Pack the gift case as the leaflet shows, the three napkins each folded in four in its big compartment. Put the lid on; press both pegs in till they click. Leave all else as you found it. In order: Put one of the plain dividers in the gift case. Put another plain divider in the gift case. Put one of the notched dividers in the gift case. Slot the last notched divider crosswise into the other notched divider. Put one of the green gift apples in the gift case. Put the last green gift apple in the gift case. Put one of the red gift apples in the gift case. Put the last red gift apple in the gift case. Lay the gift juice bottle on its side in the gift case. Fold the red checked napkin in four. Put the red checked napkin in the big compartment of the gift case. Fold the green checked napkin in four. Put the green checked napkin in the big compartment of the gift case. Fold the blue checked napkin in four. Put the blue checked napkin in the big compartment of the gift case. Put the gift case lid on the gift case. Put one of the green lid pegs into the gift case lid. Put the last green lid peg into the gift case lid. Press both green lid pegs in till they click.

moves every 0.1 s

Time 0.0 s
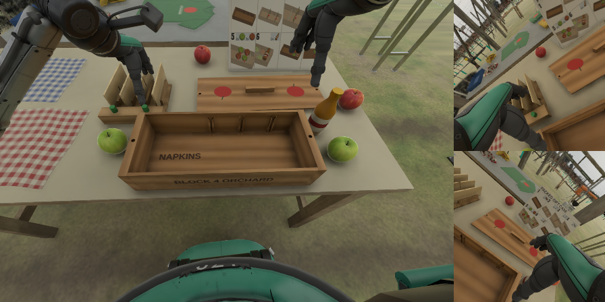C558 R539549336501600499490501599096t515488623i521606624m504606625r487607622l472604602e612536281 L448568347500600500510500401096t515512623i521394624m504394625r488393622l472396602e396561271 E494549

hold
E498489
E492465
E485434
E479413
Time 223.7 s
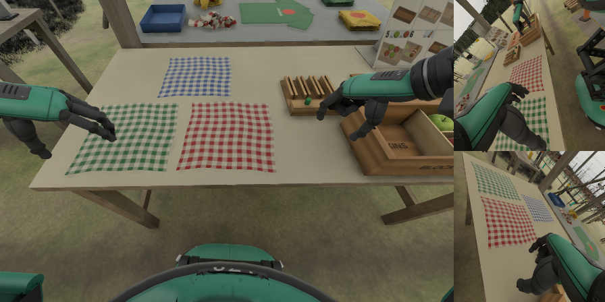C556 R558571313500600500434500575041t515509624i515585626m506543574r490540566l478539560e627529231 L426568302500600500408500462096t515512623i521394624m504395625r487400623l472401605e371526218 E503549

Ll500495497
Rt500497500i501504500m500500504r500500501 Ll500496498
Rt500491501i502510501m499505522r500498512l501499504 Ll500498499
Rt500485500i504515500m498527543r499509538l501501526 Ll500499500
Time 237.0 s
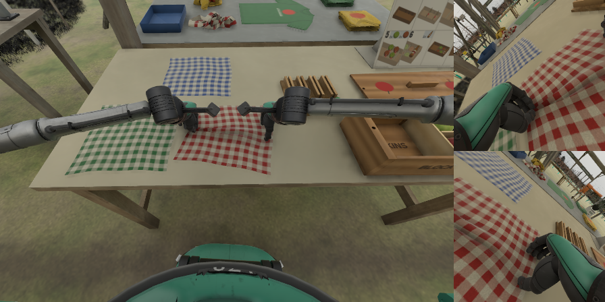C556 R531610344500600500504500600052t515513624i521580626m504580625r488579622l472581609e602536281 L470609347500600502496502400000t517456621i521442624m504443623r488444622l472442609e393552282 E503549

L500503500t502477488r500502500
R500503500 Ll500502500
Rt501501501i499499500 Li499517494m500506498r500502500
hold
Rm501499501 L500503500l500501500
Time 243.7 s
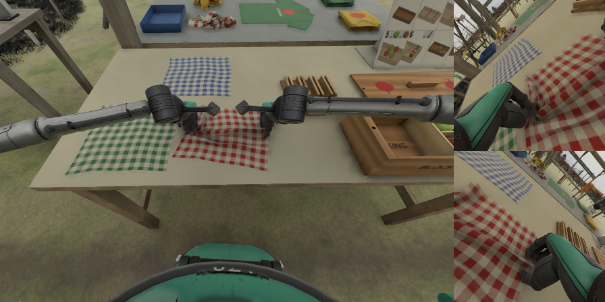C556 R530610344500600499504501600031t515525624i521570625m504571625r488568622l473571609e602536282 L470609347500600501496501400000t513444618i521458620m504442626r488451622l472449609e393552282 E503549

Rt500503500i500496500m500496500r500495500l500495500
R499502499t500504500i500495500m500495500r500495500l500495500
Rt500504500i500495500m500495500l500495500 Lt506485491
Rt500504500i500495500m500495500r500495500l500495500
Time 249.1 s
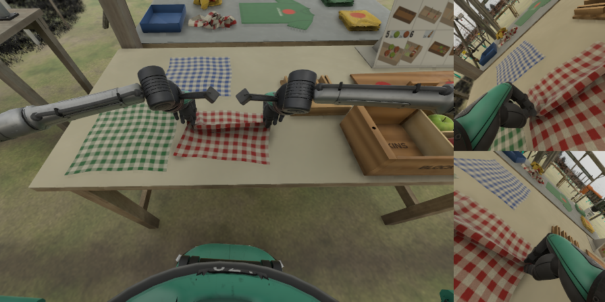C556 R530602344500600500503500600000t511539625i517552626m503551626r488547622l473549610e603533280 L470600347500600499496499400000t513444618i521458620m504442627r488451622l472449609e393549282 E503549

R500494502 L500494502
R500490503 L500491503
R500486504 L500487505
R500484505e499490501 L500484505
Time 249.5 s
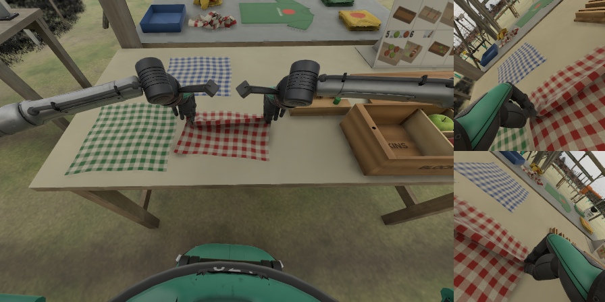C556 R530597345500600500503500600000t511539625i517552626m503551626r488547622l473549610e603532280 L470596348500600499496499400000t513444618i521458620m504442627r488451622l472449609e393548283 E503549

R501483506 L500482506501500500500
R500482506 L500482506
R500481506 L500482506
R500481506 L500481507
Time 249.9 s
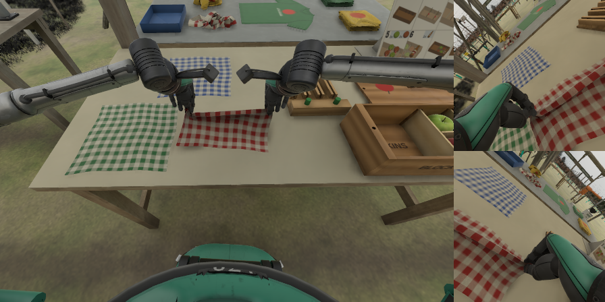C556 R530590348500600500503500600000t511539625i517552626m503551626r488547622l473549610e603528281 L470589351500600500496500400000t513444618i521458620m504442627r488451622l472449609e394546284 E503549

R501481506 L500481507
R501482506 L500482506e502491504
R500481506 L500482506e502490504
R500481506500500499500 L500482506
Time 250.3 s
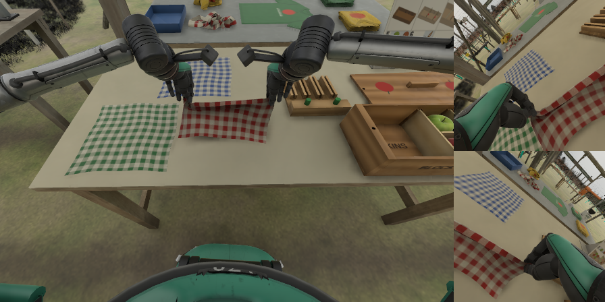C556 R530583350500600500503500600000t511539625i517552626m503551626r488547622l473549610e602526281 L470582354500600500496500400000t513444618i521458620m504442627r488451622l472449609e395543286 E503549

R500482506 L500482506
R500482506 L500482506
R500483505 L500483506
R501485505 L500485505
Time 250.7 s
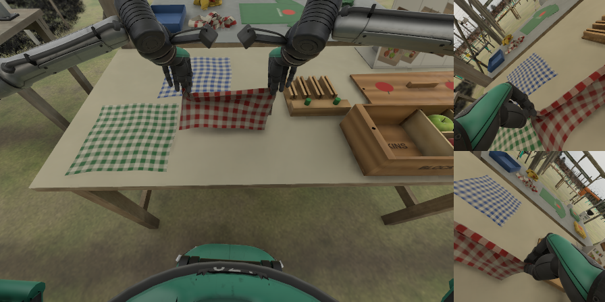C556 R530576353501600500503500600000t511539625i517552626m503551626r488547622l473549610e601523282 L470575356500600500496500400000t513444618i521458620m504442627r488451622l472449609e396540288 E503549

R500488504 L500488504
R500491503 L500492502
R500495501 L500495501
hold
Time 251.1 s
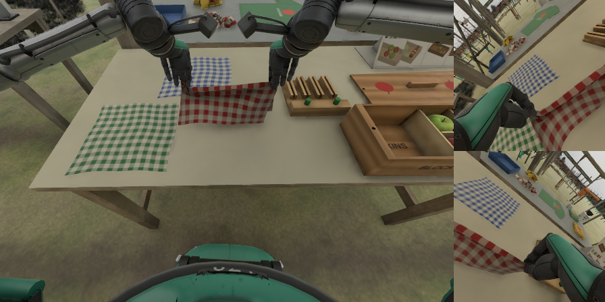C556 R530573354501600500503500600000t511539625i517552626m503551626r488547622l473549610e601522282 L470572357500600500496500400000t513444618i521458620m504442627r488451622l472449609e397539288 E503549

hold
L500500500
hold
hold
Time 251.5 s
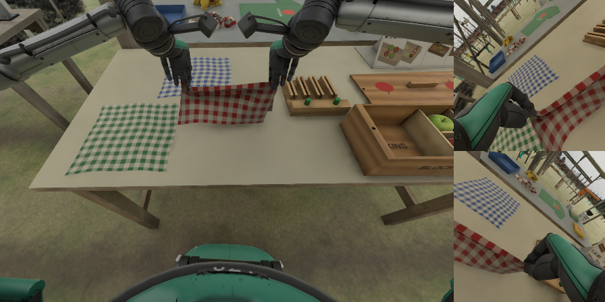C556 R530573354501600500503500600000t511539625i517552626m503551626r488547622l473549610e601522282 L470572357500600500496500400000t513444618i521458620m504442627r488451622l472449609e397539289 E503549

hold
hold
R500499500
hold
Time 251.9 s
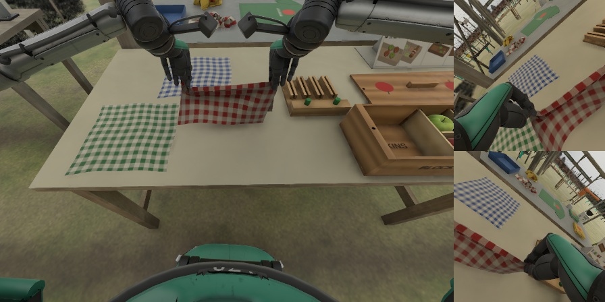C556 R530573354501600500503500600000t511539625i517552626m503551626r488547622l473549610e601522282 L470572357500600500496500400000t513444618i521458620m504442627r488451622l472449609e397539289 E503549

hold
hold
hold
hold
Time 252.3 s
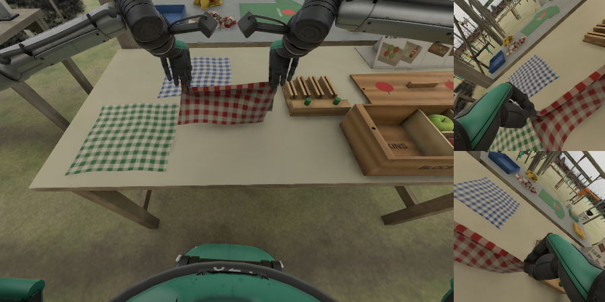C556 R530573354501600500503500600000t511539625i517552626m503551626r488547622l473549610e601522282 L470572357500600500496500400000t513444618i521458620m504442627r488451622l472449609e397539289 E503549

hold
hold
hold
hold
R500500497499501500500 L500500497
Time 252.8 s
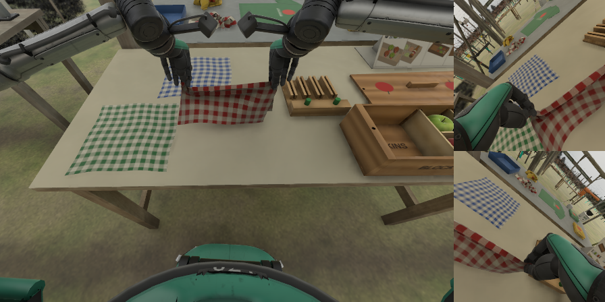C556 R530573354501600500503500600000t511539625i517552626m503551626r488547622l473549610e601522282 L470572357500600500496500400000t513444618i521458620m504442627r488451622l472449609e397539289 E503549

R500500494498501500500 L499500494498500500500
R500500490495500500500e502496498 L499500490495500500500
R500500486493500501500e503495497 L499499486493500500500
R499500481491500501500 L500500481491500501500
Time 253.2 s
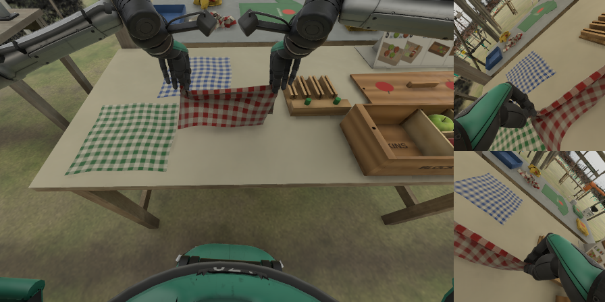C556 R530574349500600493504507600000t511539625i517552626m503551626r488547622l473549610e601521281 L470572352500600493496493400000t513444618i521458620m504442627r488451622l472449609e396539288 E503549

R499500478490500501500 L499500478490500501500
R499500476490500500500 L500500476490500500500
R500501476489500500500 L499500476490500500500
R499501477489500500500 L499501477489500501500e498496499
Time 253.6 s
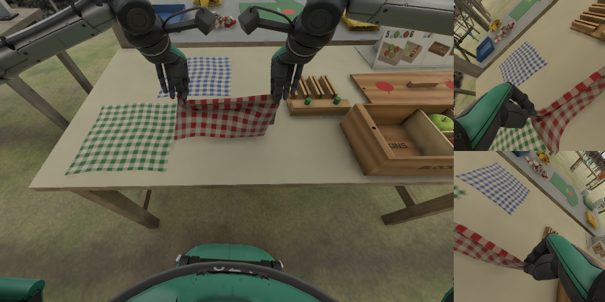C556 R530574339499598479504521598000t511539625i517552626m503551626r488547622l473549610e602520280 L470573342499598480496480402000t513444618i521458620m504442627r488451622l472449609e395539288 E503549

R500502479490500501500 L499502478489500501500
R500504481491500501500 L499503481490500500500
R500506482491500500500 L499506482491500500500
R499507484492500500500 L499508485492500500500
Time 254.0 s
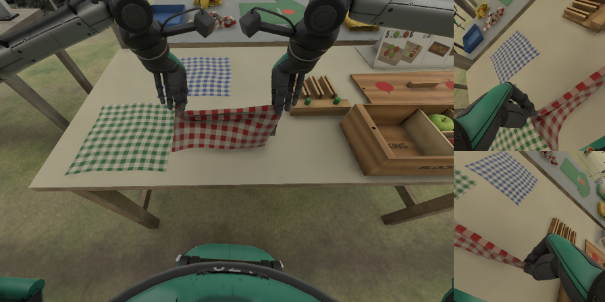C556 R529575331498594467504533594000t511539625i517552626m503551626r488547622l473549610e603521280 L469574334499594467496467406000t513444617i521457620m504442627r488451622l472449609e395538287 E503549

R499509487493500500500 L499509488493500501500
R500510493494500500500 L500510492494500501500
R500511498495500500500 L501510497496500500500
R500511502 L500511502497500500500
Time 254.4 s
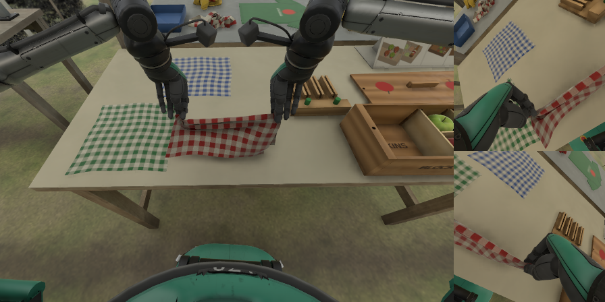C556 R529579328498591459504541591000t511539625i517552626m503551626r488547622l473549610e602523280 L469578331499592460497460408000t513444617i521457620m504442627r488451622l472449609e395540287 E503549

R500511506498500500500e497501503 L500511507498500500500
R501510510 L500510509
R501509511499500500500 L500509511
R500508512 L500508512500500500500
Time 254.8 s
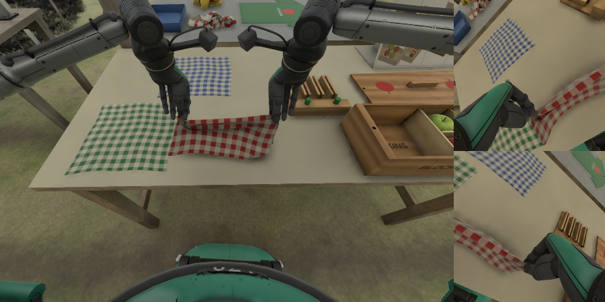C556 R530583332498591458504542591000t511539625i517552626m503551626r488547622l473549610e601524282 L469582335498591459497459409000t513444617i521457620m504442627r488451622l472449609e397541288 E503549

R500508512 L500508512
R500508512 L500508512
R501508512 L501508512
R501507512 L501508512
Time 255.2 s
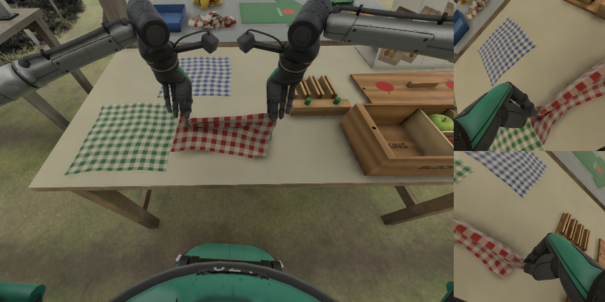C556 R530587337498591458504542591000t511539625i517552626m503551626r488547622l473549610e599525284 L470586340498591458497458409000t513444617i521457620m504442627r488451622l472449609e399543290 E503549

R501507512 L500508512
R500508512 L500508512
R500508512 L500508512
R500508512 L500508512
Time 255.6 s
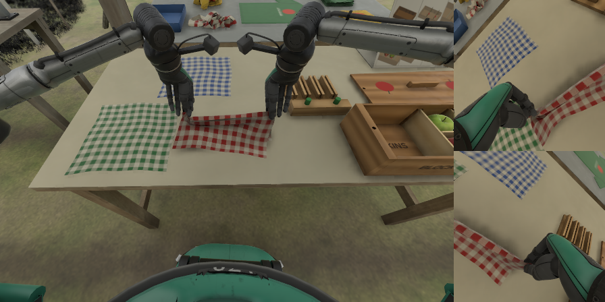C556 R530590342498591458504542591000t511539625i517552626m503551626r488547622l473549610e596527286 L470589345498591458497458409000t513444617i521457620m504442627r488451622l472449609e401544291 E503549

R501508512 L501508512
R501509512 L501508512
R501509512 L500509511
R500508511 L500509511
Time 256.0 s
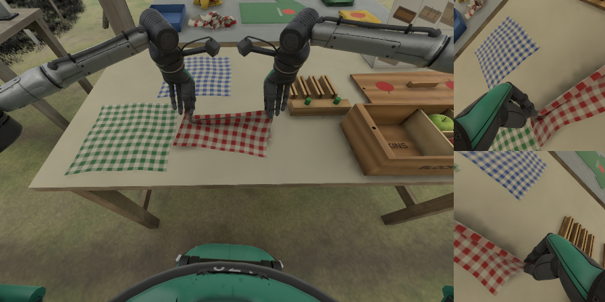C556 R530594347498591458504542591000t511539625i517552626m503551626r488547622l473549610e594529288 L470592350498591458497458409000t513444617i521457620m504442627r488451622l472449609e404545293 E503549

R500508511 L500509511e506499504
R500509511 L500509511
R500510511 L500508511
R500509511 L501509511
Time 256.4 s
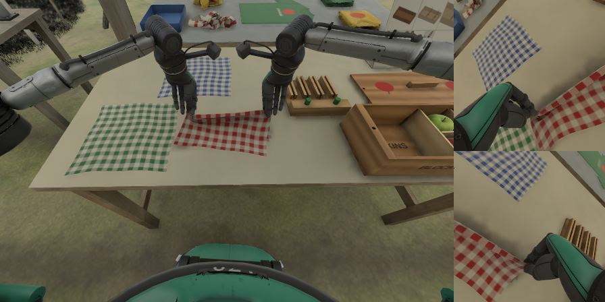C556 R530598351498591458504542591000t511539625i517552626m503551626r488547622l473549610e591531290 L470596354498591458497458409000t513444617i521457620m504442627r488451622l472449609e406545294 E503549

R501509511 L501509511
R501509511e493501504 L500510511
R501509511 L500509511
R500508511 L500508511
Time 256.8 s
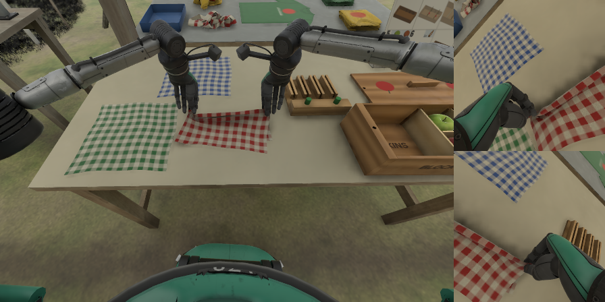C556 R530601356498591458504542591000t511539625i517552626m503551626r488547622l473549610e588532291 L470600359498591458497458409000t513444617i521457620m504442627r488451622l472449609e409547295 E503549

R500508510 L500507510
R500508509 L500508509
R500507509 L500508509
R500506508 L501507509
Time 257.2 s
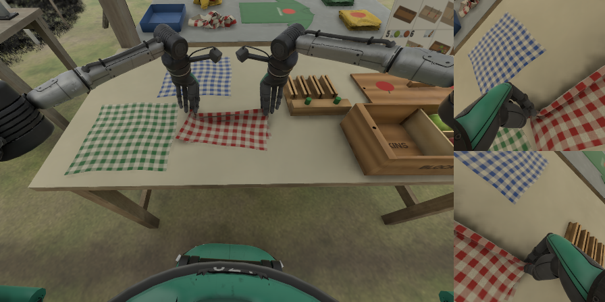C556 R531604359498591458504542591000t511539625i517552626m503551626r488547622l473549610e584534293 L470603363498591458497458409000t513444617i521457620m504442627r488451622l472449609e412548297 E503549

R501505507 L500505508
R500504505 L500503505
R500502503 L500502503
R500501502
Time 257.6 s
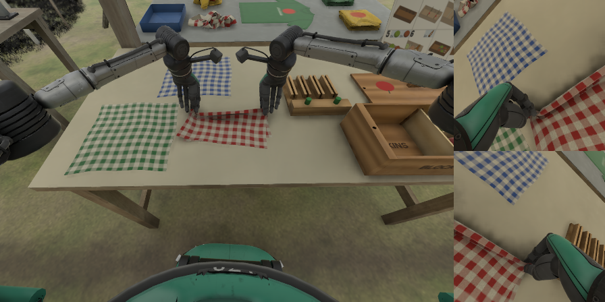C557 R531606361498591458504542591000t511539625i517552626m503551626r488547622l473549610e582535293 L470605365498591458497458409000t513444617i521457620m504442627r488451622l472449609e414548297 E503549

hold
hold
R500499499
hold
hold
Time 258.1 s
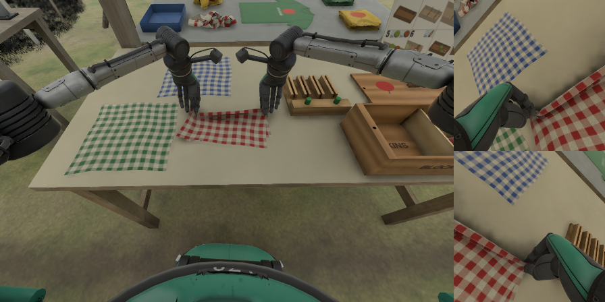C556 R531606361498591458504542591000t511539625i517552626m503551626r488547622l473549610e582535293 L470605365498591458497458409000t513444617i521457620m504442627r488451622l472449609e415548297 E503549

Lt505486492
Rt506519493i503488496m502495497r500501500l500502500 Lt504494497i499500500m500510495r499498500l500498500
Rt505505498i504499499m501503499r500508500l498508501 Lt503511504i500491503m500503497r499492500l500494500
R500499500501500500500t503503499i503501499m501502499r500506500l499505500 L500499500501500500500t502519507i500487505m500501499r500491500l499493500
Rt502497499i501508499m500507499r500509500l500507500 Lt503526508i501481505m500496499r500490500l501493500
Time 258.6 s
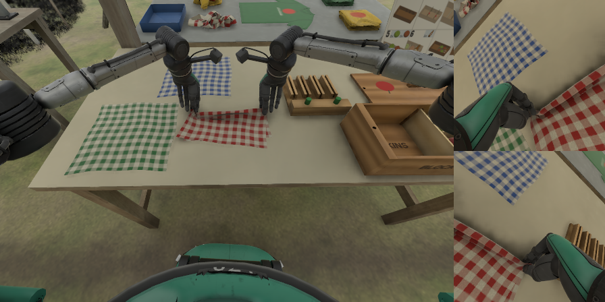C556 R531606361498591459504541591000t513538625i521551626m504553625r488554622l472555610e583535293 L470604365498591459497459409000t512447618i521455621m504440626r487443622l472443609e414548297 E503549

R500499500501500500500t503501499i500507500m500502500r500502500l501502499 L500499499t504526508i501483505m500500499r500496500l501495500
R500499500501500500500t502495499i500512498m500506500r500506500l501506499 L500499499501500500500t505527505i501482503m500495499r500493500l500492500
Rt501497500i500504500m500502500r500503500l500504500 Lt501505501i499498500m501500500r500499500l500497500
R500499499502500500500t500492500i500506500m500507500r500508500l500509500 L501499500501500500500t499502499i499496500m500495500r500494500l500493500
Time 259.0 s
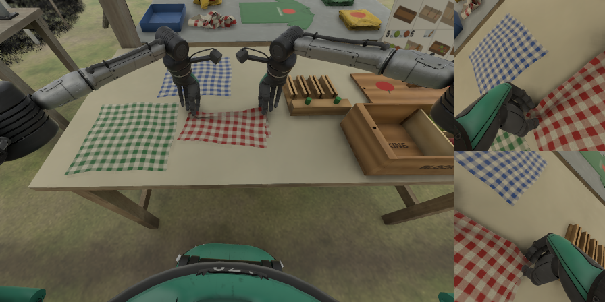C556 R531606362498591460504541591010t516535624i521561625m504559625r488560622l472561609e583535293 L470604365499592460497460408019t516472625i521437625m504438625r487438622l472436609e414548297 E503549

R500499499t499496500i500502500m500504500r500504500l500505500 L501499499501500500500t499498499i500498500m500498500r500497500l500497500
Rt499492500i500507500m500509500r500508500l500509500 Lt500505499i500493500m500493500r500493500l500493500
R500499500501499500500t500497500i500502500m500503500r500503500l500503500 L499499499501500500500t500501500i500498500m500498500r500499500l500498500
R500498500t500493500i500506500m500507500r500507500l500507500 L499499500501500500500t500506500i500494500m500494500r500494500l500494500
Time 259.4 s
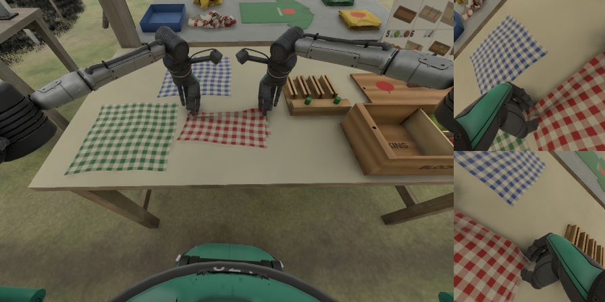C556 R531605362498592462503538592024t515528624i521566625m504566625r488567622l472569609e584535293 L470604365498592461497461408026t515474624i521432626m504433625r487432622l472430609e413548297 E503549

R501498499502500500500t500497500i500502500m500502500r500503500l500502500 L498498500502500500500t500502500i500498500m500498500r500498500l500498500
R504498499503500500500t500493500i500507500m500506500r500506500l500506500 L497498500503500500500t500505500i500495500m500495500r500495500l500495500
R507498500504500500500t500497500i500503500m500503500r500502500l500502500 L494497500503500499500t500502500i500498500m500498500r500498500l500498500
R510496501505500500500t500495500i500505500m500505500r500505500l500505500 L491497501504500499500t500504500i500496500m500496500r500496500l500496500
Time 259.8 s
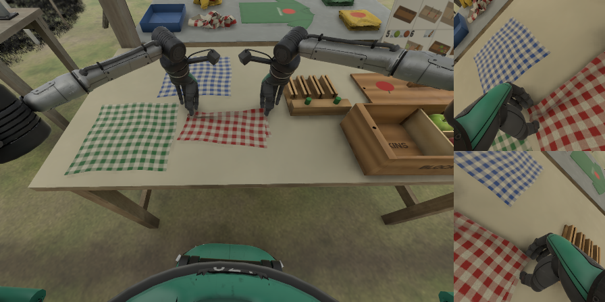C556 R532605362498594466503535594035t515522624i521572625m504572625r488572622l472574609e586534292 L469603365499594465497465406035t515478624i521428626m504428625r487427622l472425609e411548296 E503549

R511495500505500500500r500503500l500503500 L490495501505501500500t500502500i500498500m500498500r500498500l500498500
R512494499506500500500t500495500i500504500m500504500r500504500l500504500 L488494501506501500500t500504500i500496500m500496500r500496500l500496500
R512492498507499500500 L488492499507501499500t500502500i500498500m500498500r500498500l500498500
R511488496509497500500t500496500i500504500m500504500r500504500l500504500 L488489498509503499500t500505500i500496500m500496500r500496500l500496500
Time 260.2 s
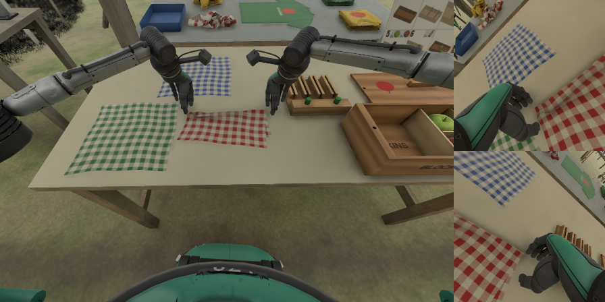C557 R537602362499597474503526597045t515517624i521576625m504576625r488577622l472579609e592533288 L464601365499596473495473404043t515482624i521424626m504424625r487424622l472422610e405548293 E503549

R509483493510495500500e522490485 L490484495510505499500t500502500i500499500m500498500r500498500l501498500e478492486
R506478490512493501500t500497500i500503500m500503500r500504500l500504500e524488482 L491478494512507499500t500504500i500496500m500496500r500496500l501496500
R505475487513492501500 L492475492513508498500
R504477487512492501500 L493477492512508498500i500498500
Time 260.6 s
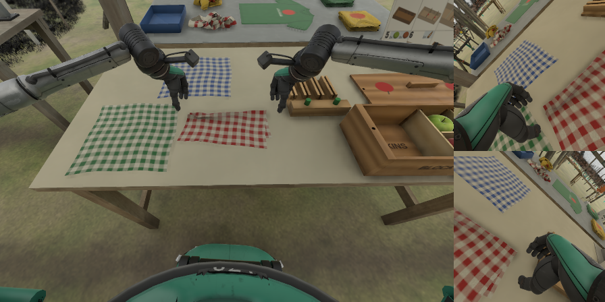C556 R540594358500600491493509599051t514514624i521580625m504580625r488581622l472583609e602530282 L461593364499600490485490402051t515486624i521420626m504420625r487420622l473417610e396545287 E503549

R503480489510493500500 L495480492510507498500
R502486493507495500500 L496485495507505499500
R501491496504497500500 L497490497504503500500
R501496498 L499496499502501500500
